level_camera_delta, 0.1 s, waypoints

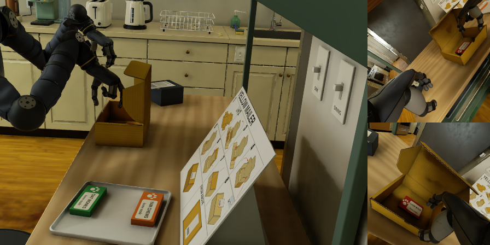R -223 447 1328, 0 100 0, 100 0 -2, 62, tips 15 8 124, 24 85 125, 6 85 125, -10 40 66, -22 39 59. L -301 401 1671, 8 100 -3, -93 9 35, 30, tips 15 -24 124, 24 -70 125, 6 -70 125, -10 -40 66, -21 -39 60. Base. Camera 1425, 2 35 94, 100 -5 0

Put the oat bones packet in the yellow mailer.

R485499408500500501500t500500500m500500500r500500500l500500500 L500500498500500500501t500500501i500501500m500500500r499500500l500500500 B500500500
